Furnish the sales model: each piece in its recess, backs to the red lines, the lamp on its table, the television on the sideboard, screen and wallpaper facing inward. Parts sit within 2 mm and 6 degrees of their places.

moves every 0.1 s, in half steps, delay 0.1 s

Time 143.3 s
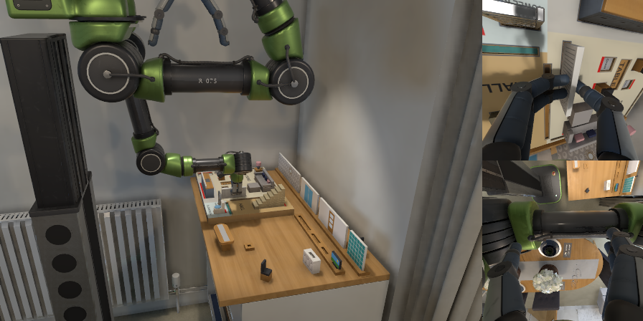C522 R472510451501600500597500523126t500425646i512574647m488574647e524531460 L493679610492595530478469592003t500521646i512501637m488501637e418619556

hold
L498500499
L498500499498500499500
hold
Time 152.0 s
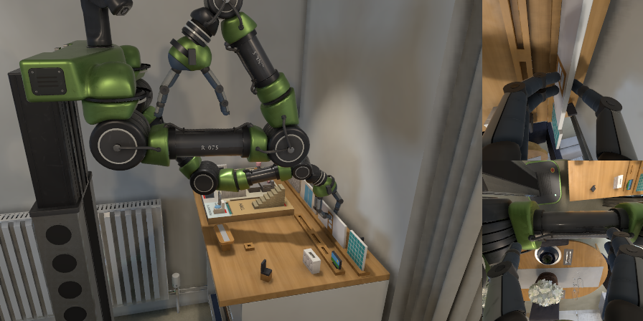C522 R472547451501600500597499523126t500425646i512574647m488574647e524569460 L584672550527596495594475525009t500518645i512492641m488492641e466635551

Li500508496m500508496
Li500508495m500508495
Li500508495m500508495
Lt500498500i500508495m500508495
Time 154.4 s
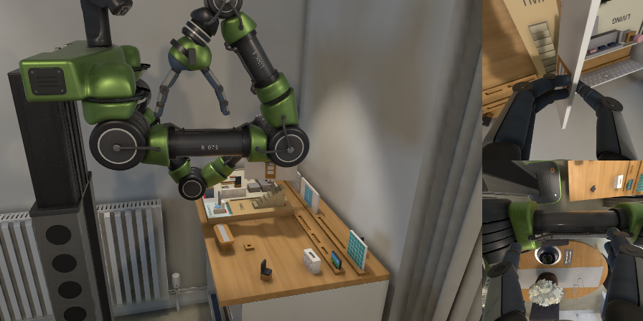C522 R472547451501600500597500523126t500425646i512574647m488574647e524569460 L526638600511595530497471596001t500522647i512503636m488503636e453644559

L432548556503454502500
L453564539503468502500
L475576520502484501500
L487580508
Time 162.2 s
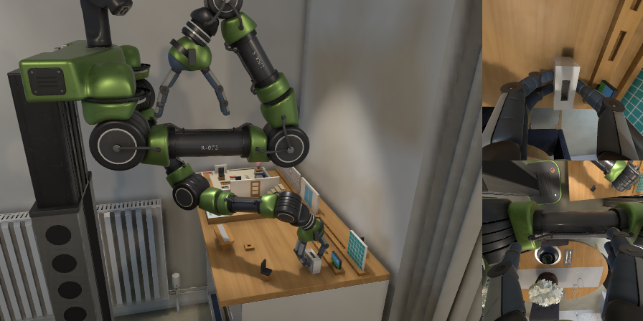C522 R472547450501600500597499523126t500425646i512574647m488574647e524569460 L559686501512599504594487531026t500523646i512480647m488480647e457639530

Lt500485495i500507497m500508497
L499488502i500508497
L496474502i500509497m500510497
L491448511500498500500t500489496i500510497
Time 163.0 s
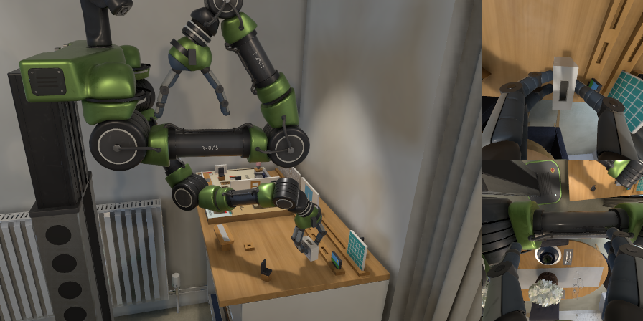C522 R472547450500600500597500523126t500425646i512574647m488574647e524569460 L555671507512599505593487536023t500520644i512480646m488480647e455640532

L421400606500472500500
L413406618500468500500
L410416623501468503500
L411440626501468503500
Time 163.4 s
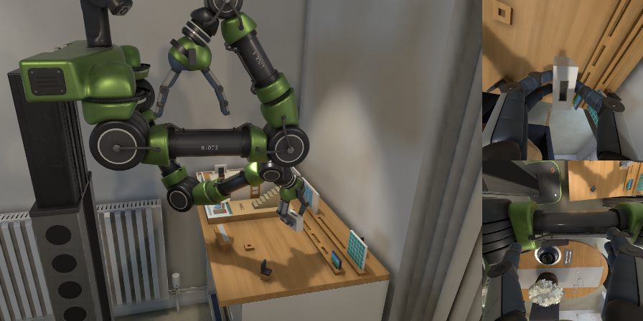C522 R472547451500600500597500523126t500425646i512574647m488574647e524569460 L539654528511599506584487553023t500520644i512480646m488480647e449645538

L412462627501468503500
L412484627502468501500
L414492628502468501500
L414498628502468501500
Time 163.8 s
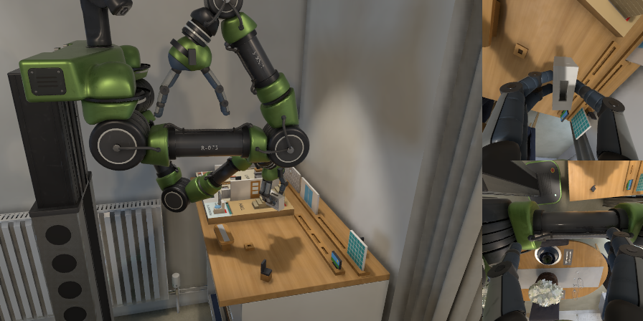C522 R472547451500600500597500523126t500425646i512574647m488574647e524569460 L525650550510599508573488567023t500520644i512480646m488480647e441650546

L416498629502466501500
L417500627502466501500
L417500627502466501500
L419500628502468501500
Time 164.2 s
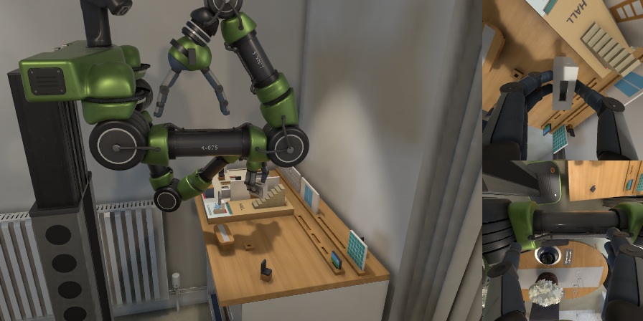C522 R472547451501600500597499523126t500425646i512574647m488574647e524569460 L513651569508599510560488579023t500520644i512480646m488480647e432653552

L419500628501468503500
L420500629502468501500
L420498629502468501500
L422498631502468501500
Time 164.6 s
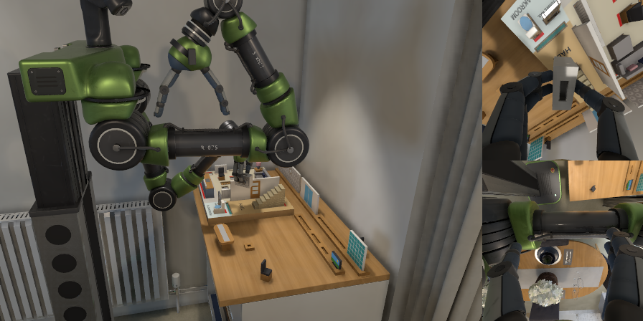C522 R472547451501600500597499523126t500425646i512574647m488574647e524569460 L497651593505599511543488590023t500520644i512480646m488480647e425655557

L422498631502468501500
L422500631500468500500
L424500632502468501500
L425498633502468501500
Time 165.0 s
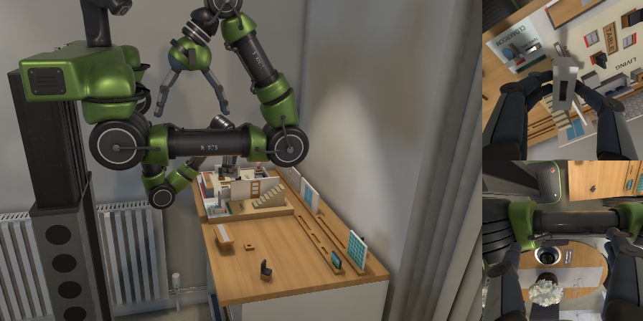C522 R472547451501600500597499523126t500425646i512574647m488574647e524569460 L485651615503599511525489596023t500520644i512480646m488480647e422655561

L425498633502468501500
L427500634503468499500
L427506634502468501500
L429516635502468501500
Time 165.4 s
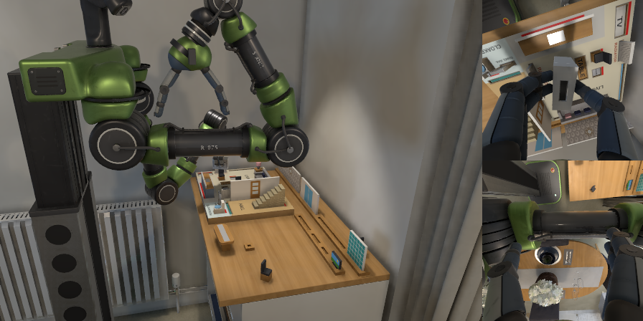C522 R472547451501600500597499523126t500425646i512574647m488574647e524569460 L474651635501599511509489599023t500520644i512480646m488480647e423654568

L430530633502468501500
L430548633503468499500
L432564630503468499500
L439576618503472499500
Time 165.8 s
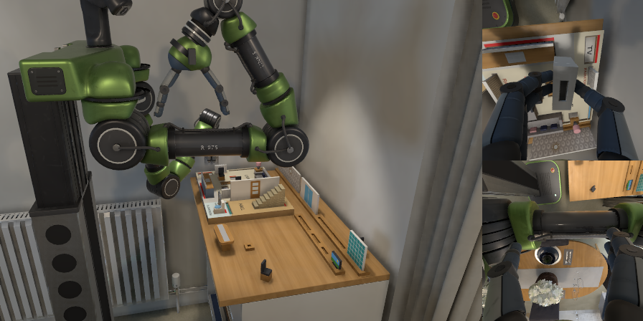C522 R472547451501600500597499523126t500425646i512574647m488574647e524569460 L462658658499599511490489599023t500520644i512480646m488480647e422653576

L450580601502476501500
L464576574502482501500
L477566550502488501500t500490497i500511496m500511496
L488550526
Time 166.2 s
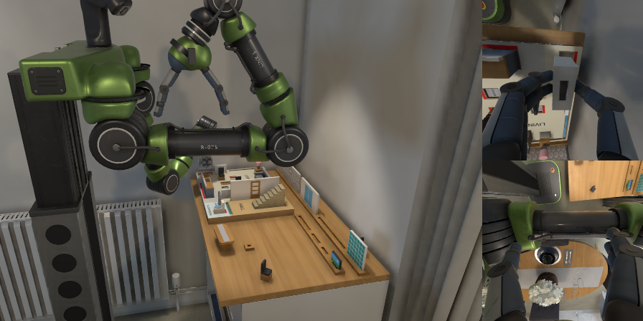C522 R472547451501600500597499523126t500425646i512574647m488574647e524569460 L455673673497599511478489597023t500520645i512480646m488480647e421652580

L496532509
L497516501
hold
hold
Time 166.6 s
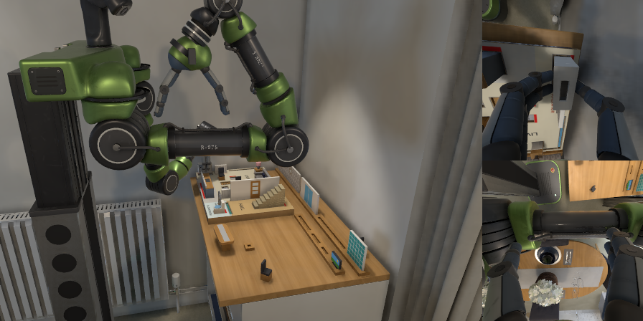C522 R472547451501600500597499523126t500425646i512574647m488574647e524569460 L454676674497599511478488597023t500520645i512480646m488480646e421652579

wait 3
L501498496
hold
hold
L499496497
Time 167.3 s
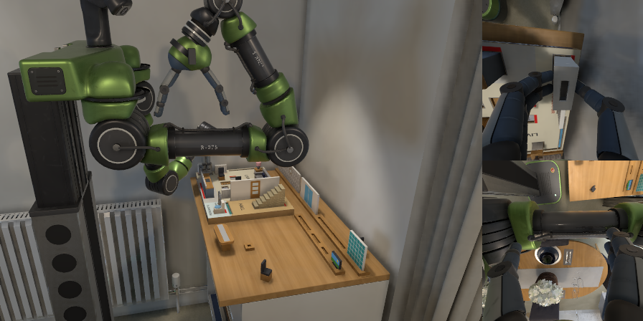C522 R472547451501600500597500523126t500425646i512574647m488574647e524569460 L455676674497599512478488597023t500520645i512480646m488480646e421652579

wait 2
L500502500499500497500
L499506502498500496500
L499510502
L499510502
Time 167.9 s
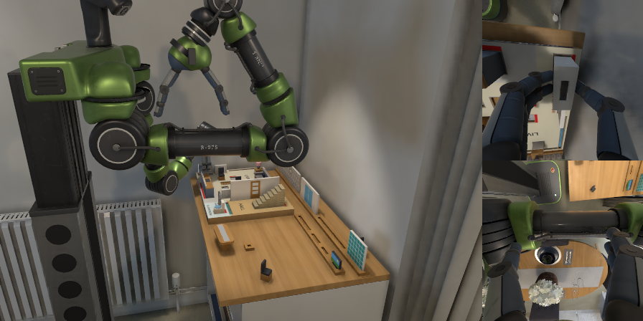C522 R472547451501600500597500523126t500425646i512574647m488574647e524569460 L455677674498599511478489597023t500520645i512480646m488480646e421652580

L498510499
L498510499
L498510499
L498510499
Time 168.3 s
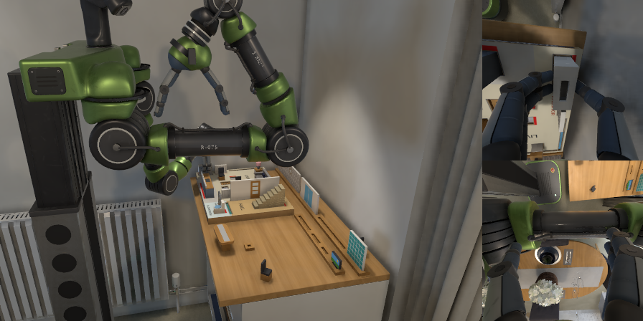C522 R472547451501600500597499523126t500425646i512574647m488574647e524569460 L455679674498599510477489597023t500520645i512480646m488480646e420652579

hold
hold
L498500499
hold
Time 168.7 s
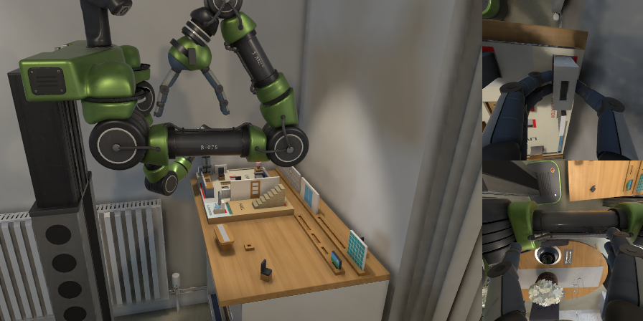C522 R472547451501600500597499523126t500425646i512574647m488574647e524569460 L455680674498599510477489597023t500520645i512480646m488480646e420652579

hold
hold
L499496497t500492498i500507498m500508497
L499494497t500497499i500502499m500503499
L498490499t500501500i500499500m500499500
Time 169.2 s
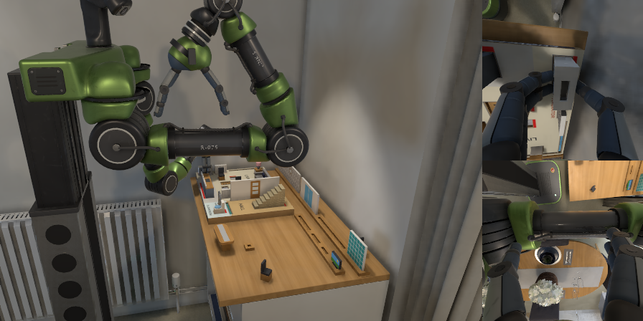C522 R472547451501600500597499523126t500425646i512574647m488574647e524569460 L455680674498599510477489597024t500521645i512480646m488480646e420652579

L498488499t500502500i500498500m500498500
L498484499t500503500i500497500m500497500
L499476497t500504500i500496500m500496500
L509454494498504499500t500504500i500496500m500495500
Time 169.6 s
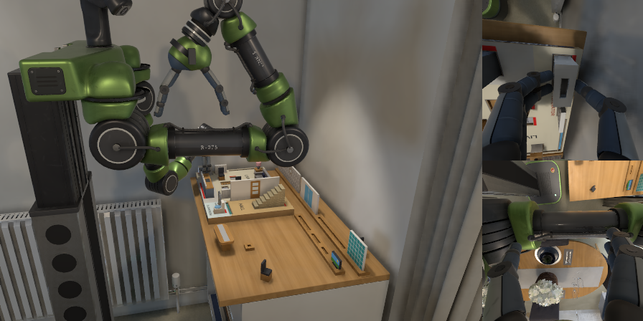C522 R472547451501600500597499523126t500425646i512574647m488574647e524569460 L455677674498599510478489597032t500525645i512476646m488476646e420652580

L522428488497508501500
L546408473498514503500t500502500i500498500
L570400455498520503500
L593408431498526503500
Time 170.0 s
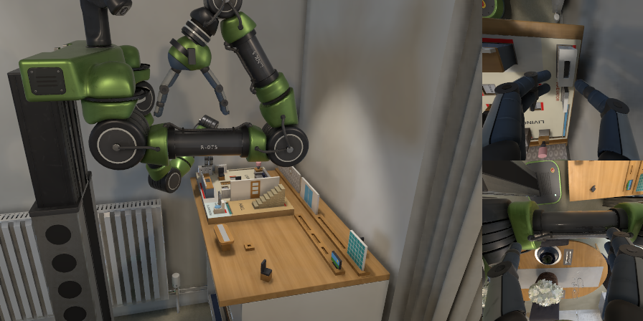C522 R472547451501600500597499523126t500425646i512574647m488574647e524569460 L461664671498600510484490598037t500528645i512474646m488473646e425650583

L608420415498532503500
L617446402497536505500
L618468396498536503500
L619488391498536503500
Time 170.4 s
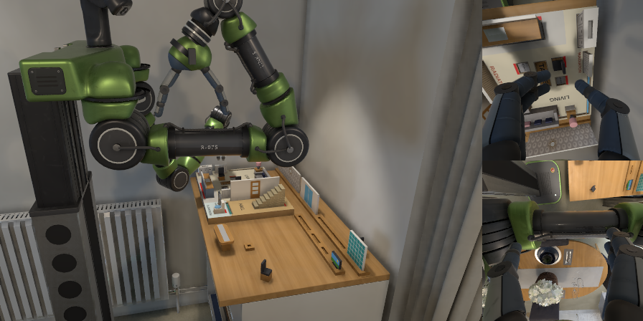C522 R472547451501600500597500523126t500425646i512574647m488574647e524569460 L481654655497600509504491600037t500528645i512474646m488473646e433649581

L618496389498536503500
L619498384498538503500
L620498382499538502500
L618500381499536502500
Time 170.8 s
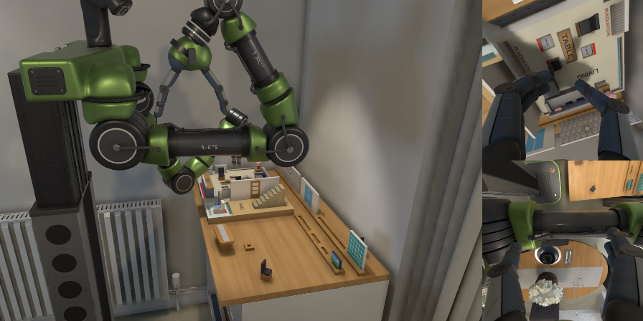C522 R472547451501600500597499523126t500425646i512574647m488574647e524569460 L504653634496599509529492595037t500528645i512474646m488473646e439648575

L617498380500536500500
L614498376500536500500
L611498374502538501500
L609498373502536501500
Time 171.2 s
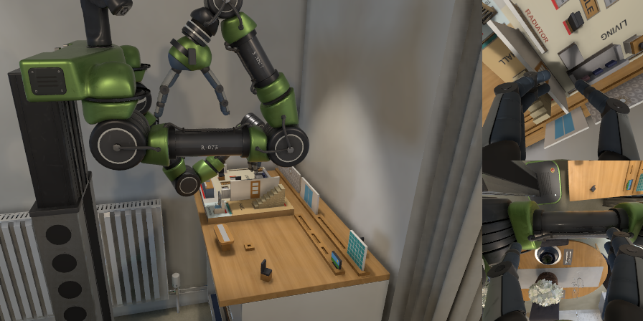C522 R472547451501600500597499523126t500425646i512574647m488574647e524569460 L522653616497599511546492588037t500528645i512474646m488473646e447646569

L606498374502536501500
L606498374502536501500
L604498374504538501500
L602498373504538501500
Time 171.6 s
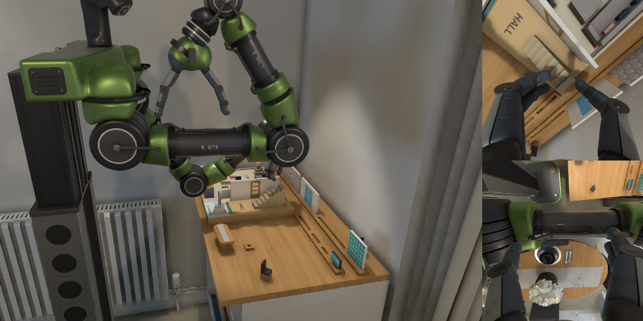C522 R472547451501600500597499523126t500425646i512574647m488574647e524569460 L540653594498599513564491576037t500528645i512474646m488473646e456642561

L599500374507536500500
L596498374507536500500
L594498375507536500500
L591498375508538498500
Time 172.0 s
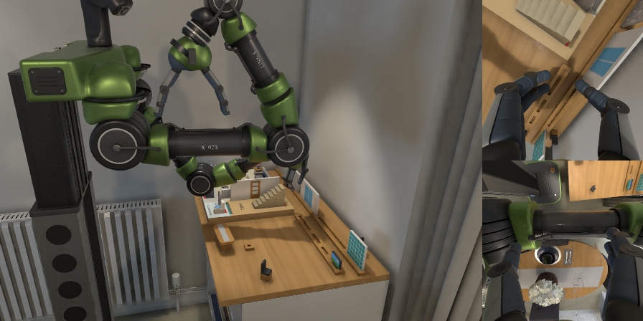C522 R472547451501600500597499523126t500425646i512574647m488574647e524569460 L558653573500598518579489560037t500528645i512474646m488473646e465637553

L588498376510538499500
L587498378511536498500
L583498380512536496500
L581498383515536495500
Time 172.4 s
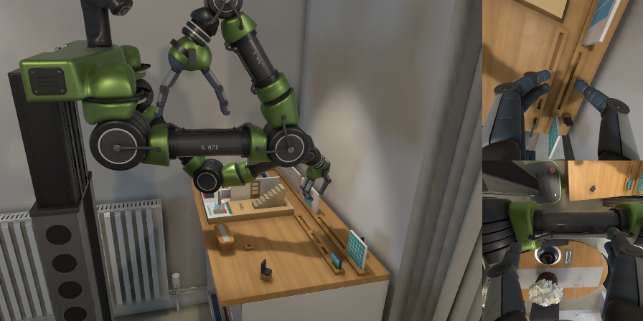C522 R472547451501600500597499523126t500425646i512574647m488574647e524569460 L573653552505597524590485541037t500528645i512474646m488473646e473629543

L574498386516536494500
L561498399517532492500
L546498418515528491500
L527498444512520493500
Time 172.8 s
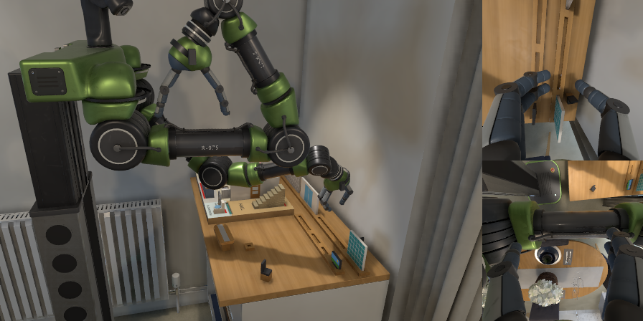C522 R472547450501600500597499523126t500425646i512574647m488574647e524569460 L585653534513594532596479521037t500528645i512474646m488473646e478621534

L515498467508512495500
L504500483505506496500
hold
L497502501
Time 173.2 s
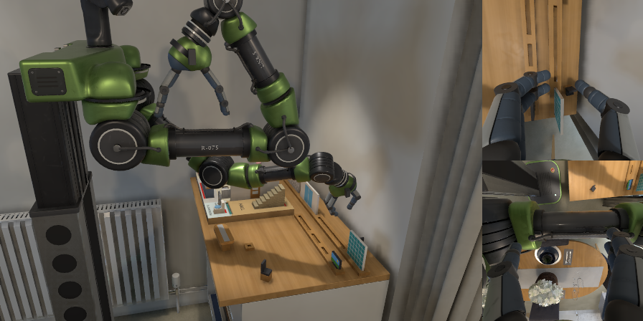C522 R472547451501600500597499523126t500425646i512574647m488574647e524569460 L587654529517592535596477515037t500528645i512474646m488473646e478619532

L498508503
L498524503
L496536502
L496536502
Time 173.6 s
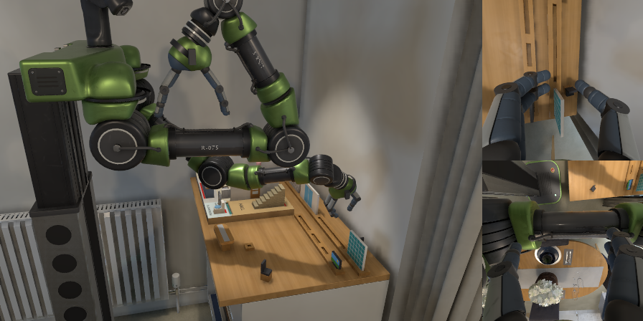C522 R472547450501600500597499523126t500425646i512574647m488574647e524569460 L587657529517592535596476515037t500528645i512474646m488473646e478620532

L496528502
L497514501
hold
L497500501
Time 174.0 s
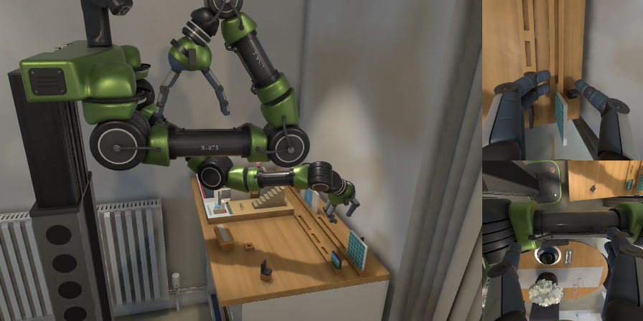C522 R472547450501600500597499523126t500425646i512574647m488574647e524569460 L587661529517592535596476515037t500528645i512474646m488473646e478620532

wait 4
L495498504
L494498506
hold
hold
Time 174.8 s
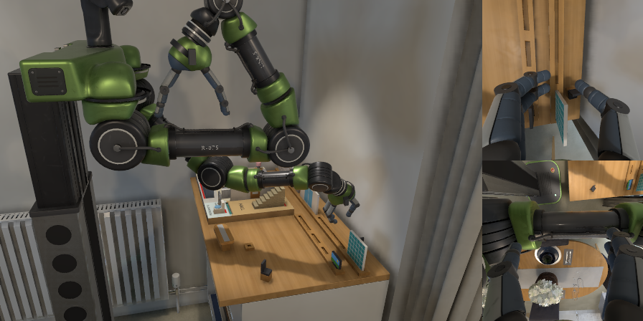C522 R472547450501600500597500523126t500425646i512574647m488574647e524569460 L587661529518592535596476514037t500528645i512474646m488473646e477621532

hold
hold
B500496500
B501485500
B501470500
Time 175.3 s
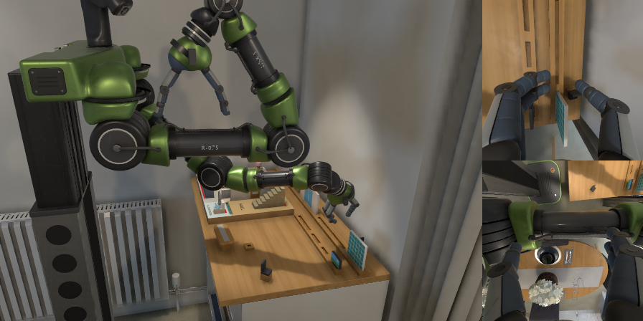C522 R472547450501600500597499523126t500425646i512574647m488574647e525569458 L587661529518592535596476515037t500528645i512474646m488473646e478621530

L500498493 B502458500
L502498487502500501500 B502453500
B502455500
B501465500
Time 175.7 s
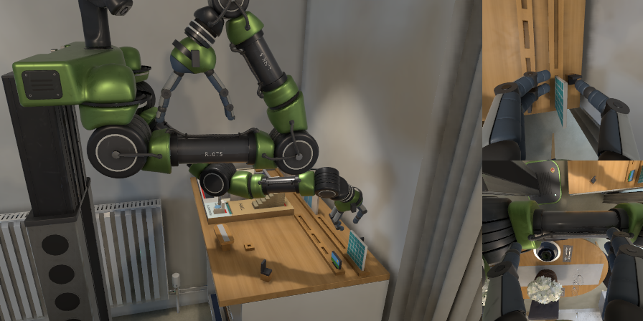C522 R478547430500600500597500523126t500425646i512574647m488574647e530569440 L593661509517592535596477514037t500528645i512474646m488473646e483621513

B501481500
hold
hold
hold
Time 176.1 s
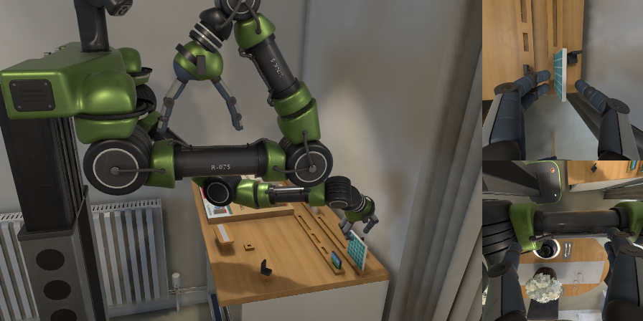C522 R479547426500600500597499523126t500425646i512574647m488574647e531568439 L594661505517592535596477514037t500528645i512474646m488473646e484621509

hold
hold
hold
hold
